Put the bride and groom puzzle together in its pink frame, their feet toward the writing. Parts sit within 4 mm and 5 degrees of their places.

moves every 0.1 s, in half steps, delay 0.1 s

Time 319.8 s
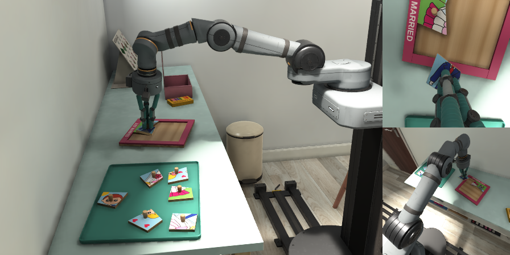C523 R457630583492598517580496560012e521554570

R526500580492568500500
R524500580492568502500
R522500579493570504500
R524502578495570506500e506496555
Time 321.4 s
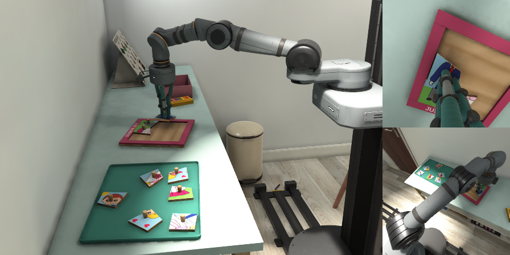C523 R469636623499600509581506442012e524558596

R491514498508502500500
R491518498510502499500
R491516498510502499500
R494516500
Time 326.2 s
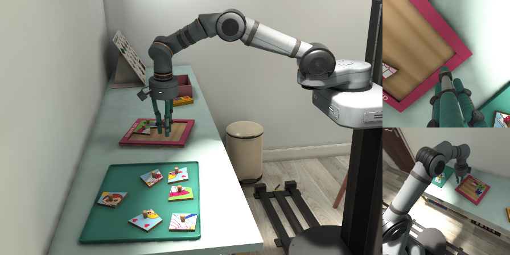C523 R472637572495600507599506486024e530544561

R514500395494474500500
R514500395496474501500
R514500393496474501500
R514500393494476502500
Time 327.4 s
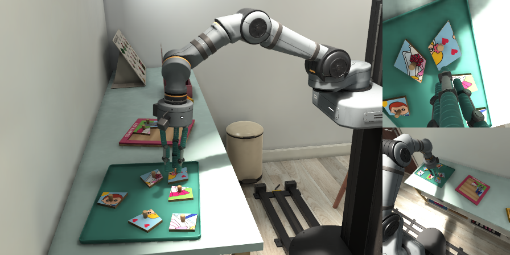C523 R481637503491599494590511543024e540542525

R514500393495474504500
R514502395495476506500
R514500395495476506500
R514500395495474506500
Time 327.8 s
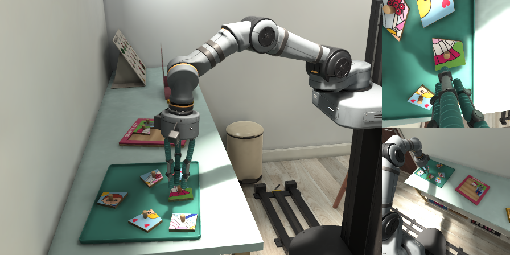C523 R484637483489599490581514557024e542546517

R510500403495474506500
R509504414497476505500
R506508438497480505500
R504512459499486504500
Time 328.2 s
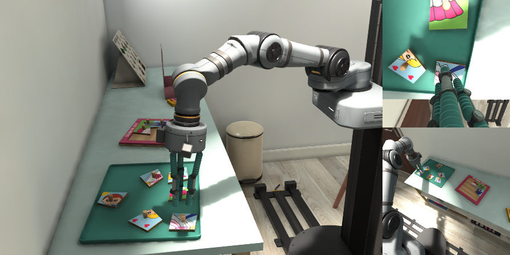C523 R487638462488598486567518572024e544556506

R501508481499492502500
hold
hold
hold
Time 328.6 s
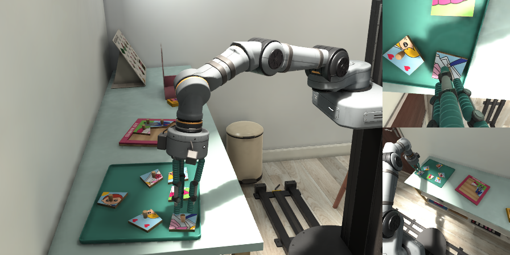C523 R487639459487598485565519574024e544558505

R500506500
R500514500
R498522501
R498528501500502500500
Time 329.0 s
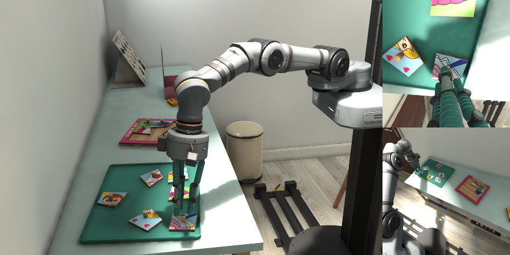C523 R487641459487598485565519574024e543558505

R500524500
R502516499
R500508500
hold
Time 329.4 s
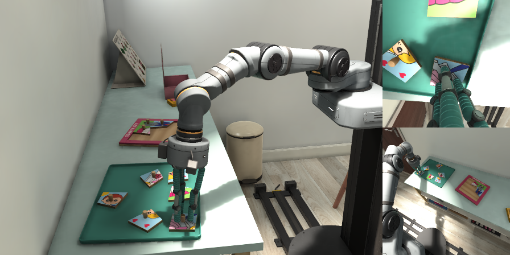C523 R487646459487598485565519573024e543561504

hold
R500498500500500500476
hold
R500500500
hold
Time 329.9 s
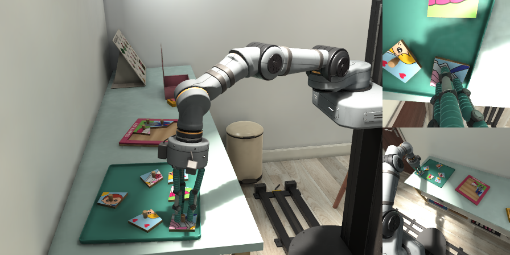C523 R487645459487598485565519573019e543561504

hold
hold
hold
hold
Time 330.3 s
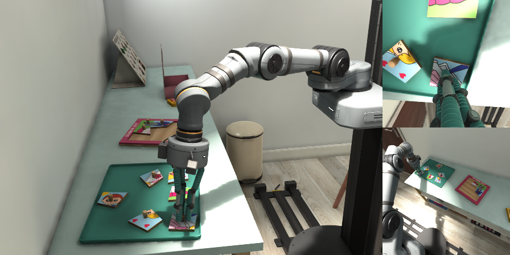C523 R487645459487598485565519573012e543561504

R500486500
R498468501
R497450511498498501500
R496444528
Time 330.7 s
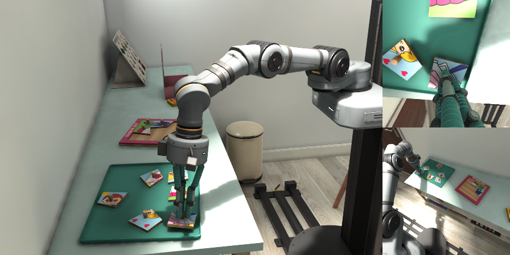C523 R487641460487598485565520573011e544556505

R492460557500498500500
R489482581e498450540
R484496599499496498500e495456552
R484498605
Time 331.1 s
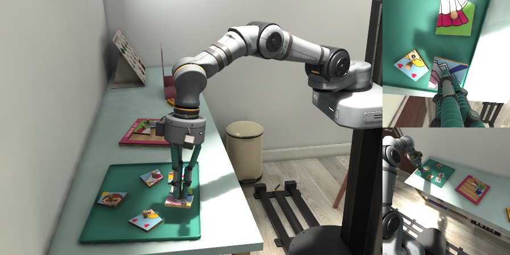C523 R485634473487598484564520574011e544545514

R483500610502496499500
R484502612502496499500
R483500610
R485500609499496498500
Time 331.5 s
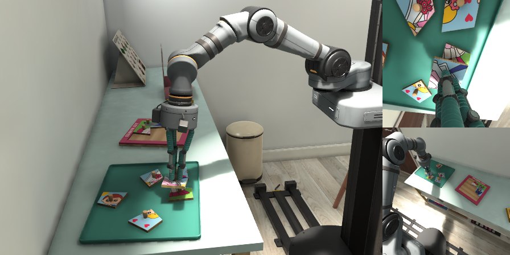C523 R481634497488598484562520576011e541538528

R485500609
R483500610502496499500
R482500608502496499500
R483500610
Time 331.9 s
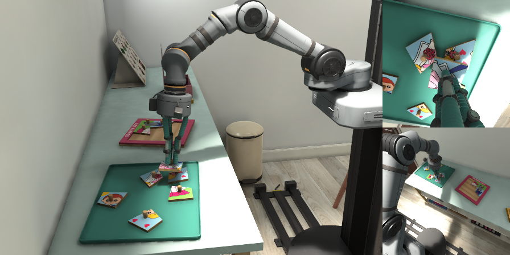C523 R477634521488598484559520578011e537535542

R483500610499498498500
R483500610500496500500
R483502610500496500500
R483502610500496500500
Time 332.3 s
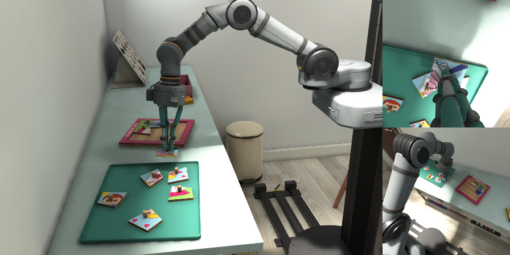C523 R473634544489598483557520579011e534536558

R482500608
R483500610502498499500
R483500610500496500500
R482500608500496500500
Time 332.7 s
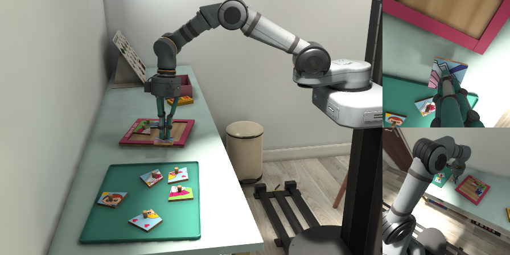C523 R470634568490598483556519581011e530539574

R482500608500496500500
R483500610
R482502608501498502500
R483502603501496502500
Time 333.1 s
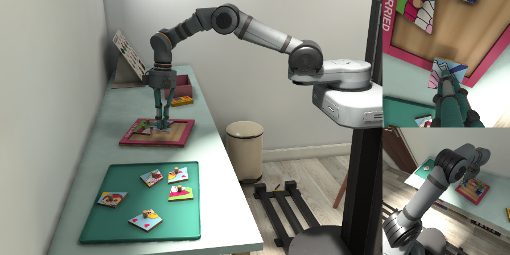C523 R466634592491598483553519582011e527546590

R486508584
R489516562500498500500
R491524534
R496528514501498502500
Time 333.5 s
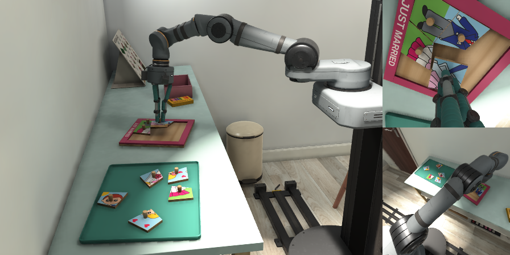C523 R464636607491598483552520583011e525554600

R499518502
R500506500
hold
hold
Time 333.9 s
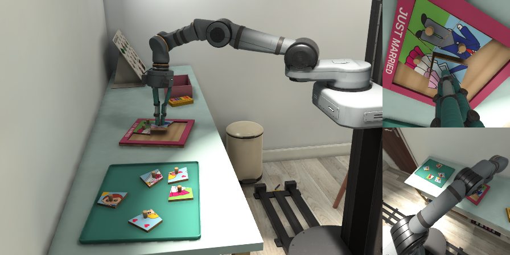C523 R463640609490598483551520584011e525557602

hold
R498500499507498496500
R498504499515496493500
R497506497517494495500
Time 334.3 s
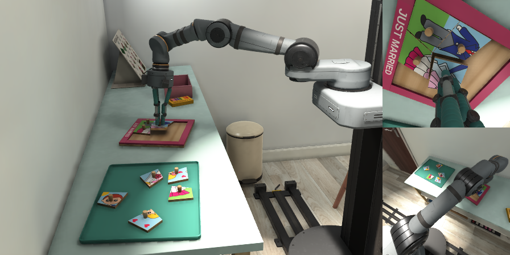C523 R463640609492599486550516585011e523559600

R497506497517494495500
R499506498
R500512500504498499500
R500512500
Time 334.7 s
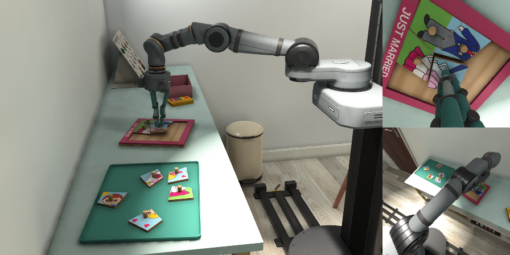C523 R463642609496600495548506588011e522560596

R498510501
R496508501
R495506504
R495506506
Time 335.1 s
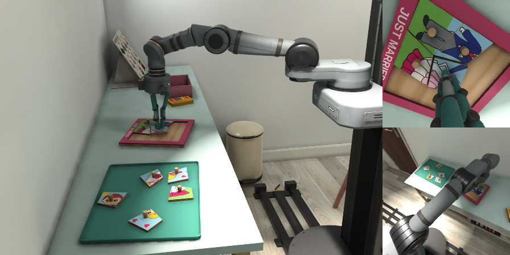C523 R462644609496600495547506588011e522563597

hold
hold
hold
R500502500500500500510
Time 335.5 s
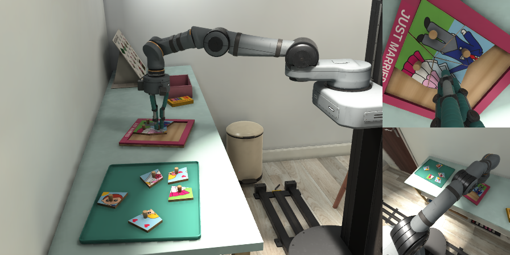C523 R462644609496600495548506588011e521564597

R500502500500500500507
hold
hold
R498492501500500500505
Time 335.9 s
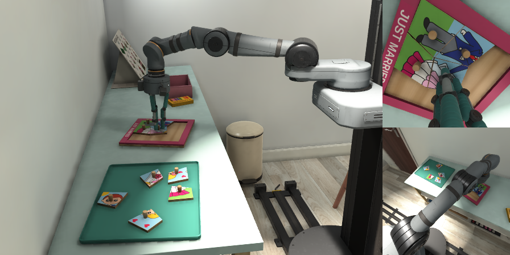C523 R462644609496600495548506588018e521564597

R499478498
R503470491500498500500
R505468474498494501500
R510476449498490499500
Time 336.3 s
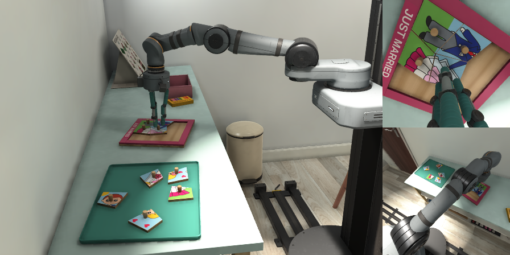C523 R462639607495600495546507589023e522559596

R514488421498486499500
R518496401498486499500
R521498389496486499500
R523498389496486499500
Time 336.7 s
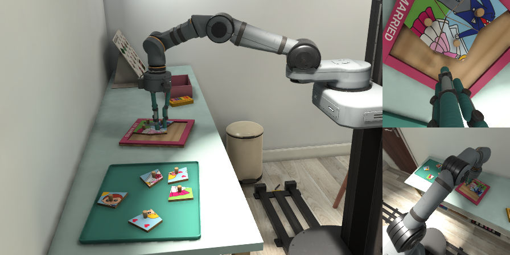C523 R465637590497600493538508592023e523551587

R523500389496486499500e512472428
R522500387496486499500
R522500387496486499500
R521498389496486499500
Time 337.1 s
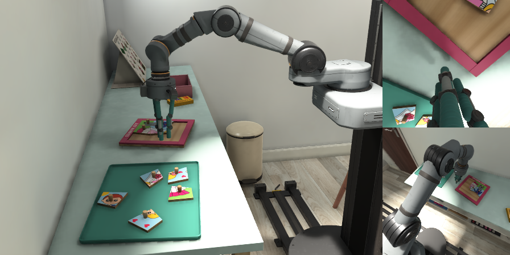C523 R470637563498599489527512596023e527542568

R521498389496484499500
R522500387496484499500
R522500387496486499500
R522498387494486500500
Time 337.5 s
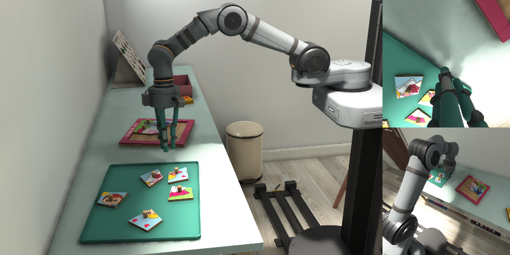C523 R475637538500599486516514598023e529540554

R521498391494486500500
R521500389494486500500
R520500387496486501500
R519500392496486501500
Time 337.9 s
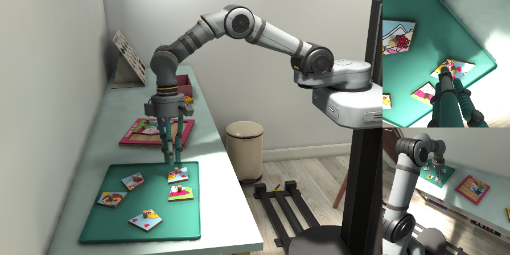C523 R480637514501598482505518598023e532541541

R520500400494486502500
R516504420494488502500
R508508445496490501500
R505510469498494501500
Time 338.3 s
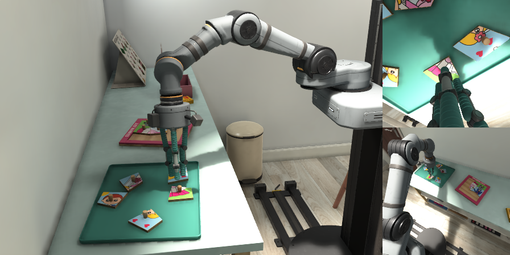C523 R483637498502598480497520598023e533543533

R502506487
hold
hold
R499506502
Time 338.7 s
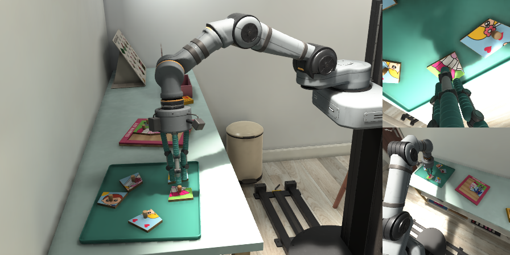C523 R484638495502598479495521598023e533545531

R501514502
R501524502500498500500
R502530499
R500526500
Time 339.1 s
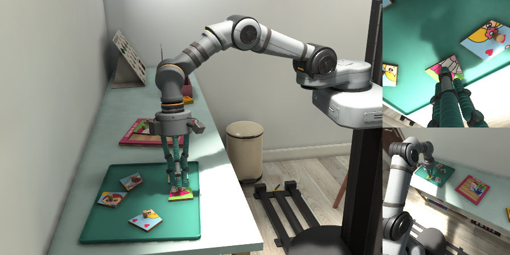C523 R484643495502598479494521598023e532547531

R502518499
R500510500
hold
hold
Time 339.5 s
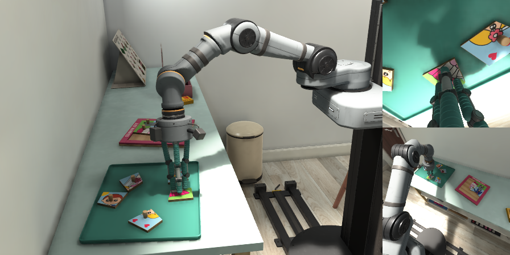C523 R484646495502598479494521598023e532548530

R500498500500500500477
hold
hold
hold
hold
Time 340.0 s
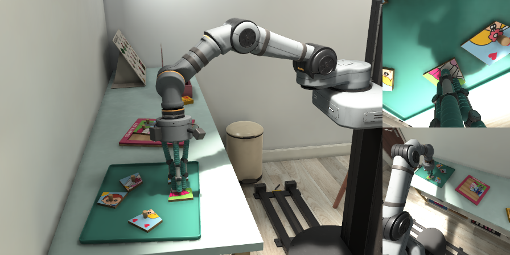C523 R484645495502598479494521598013e532548530

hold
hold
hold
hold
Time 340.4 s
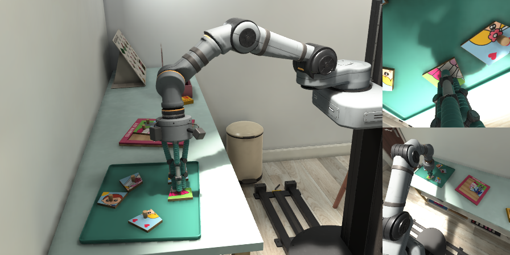C523 R484645495502598479494521598012e532548530

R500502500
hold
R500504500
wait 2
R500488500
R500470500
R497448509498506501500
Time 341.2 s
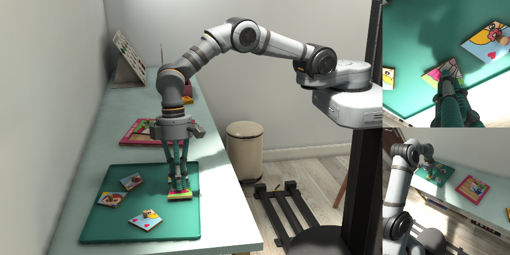C523 R484643495502598479494521598011e532546531

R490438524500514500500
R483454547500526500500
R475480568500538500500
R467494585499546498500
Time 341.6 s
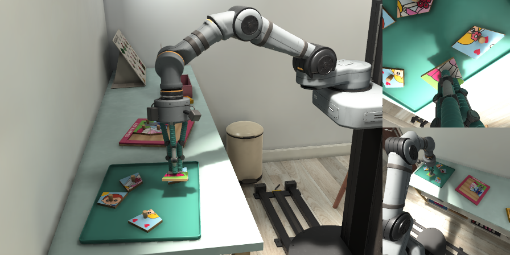C523 R481633502498598479508521597011e534540534

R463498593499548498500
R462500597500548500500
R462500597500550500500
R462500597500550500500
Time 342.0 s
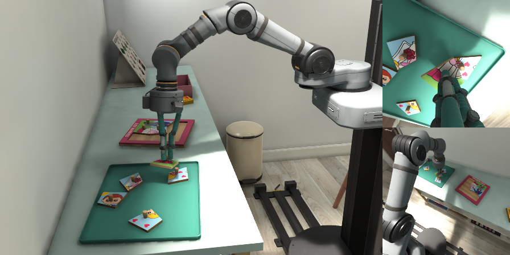C523 R473633525491598480547522586011e532537548

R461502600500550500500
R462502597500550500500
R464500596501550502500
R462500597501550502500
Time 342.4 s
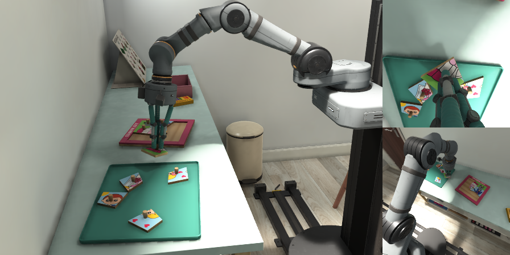C523 R464633546484598484575522562011e530539558

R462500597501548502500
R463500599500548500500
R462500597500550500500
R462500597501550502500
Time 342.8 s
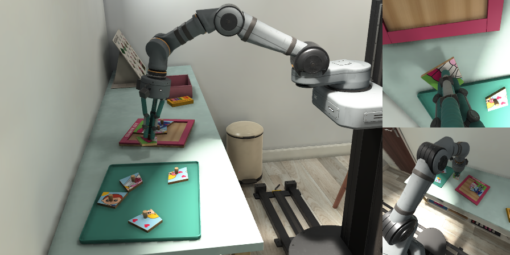C523 R456633568480598491593522530011e527544569

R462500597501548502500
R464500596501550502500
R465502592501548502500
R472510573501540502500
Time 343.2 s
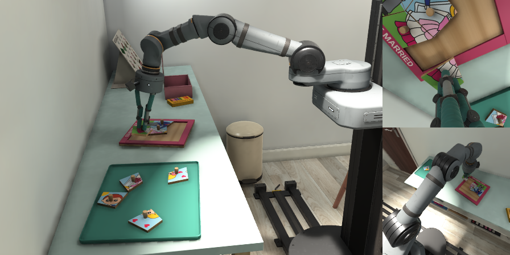C523 R449633588478597499597522495011e523553579

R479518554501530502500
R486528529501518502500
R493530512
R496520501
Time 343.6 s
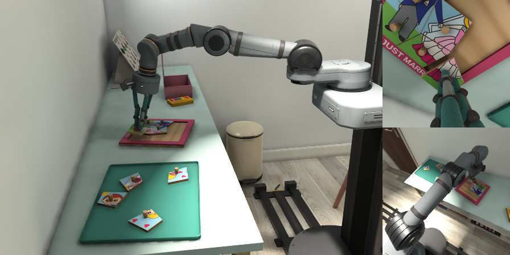C523 R446639596477597502595523480011e520562584

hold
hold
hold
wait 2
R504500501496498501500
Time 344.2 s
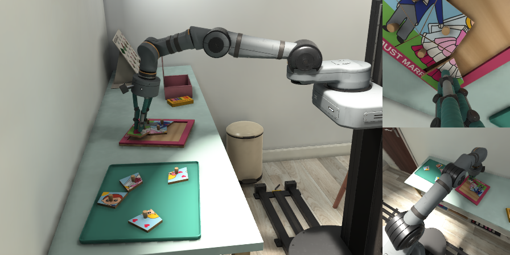C523 R445639596477597502595523480011e520562584

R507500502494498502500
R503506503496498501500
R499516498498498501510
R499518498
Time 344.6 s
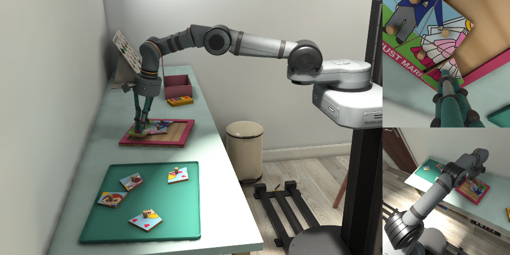C523 R446640596476597499595523481011e521561585

R500510500
R498508501
R496508501
R494510502502500499490
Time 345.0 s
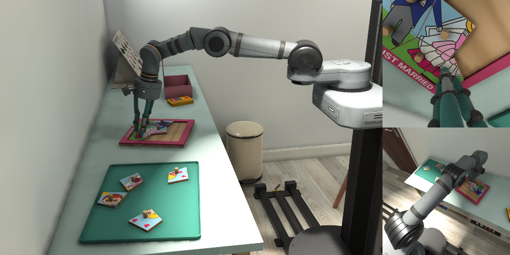C523 R446643596476597499595523481021e520563585

R494510500
R496506499500500500500
R497500503
hold
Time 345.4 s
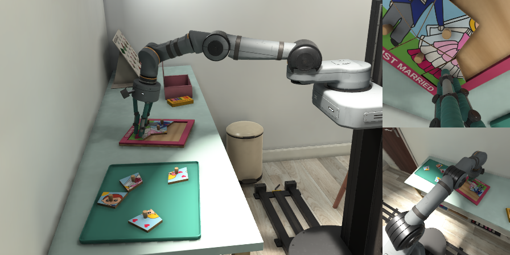C523 R445645596476597500595523481014e520565585

R498500501
hold
hold
hold
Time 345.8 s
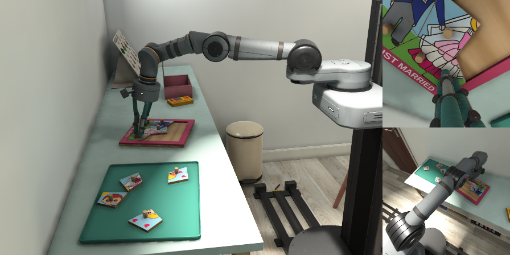C523 R445645596476597499595523481014e520566586

hold
R500498500
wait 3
R498500501
hold
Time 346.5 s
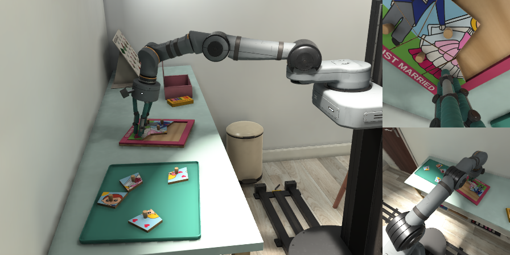C523 R444644596476597499595523481014e519566586

R498502501
R498502499500498500500
hold
hold
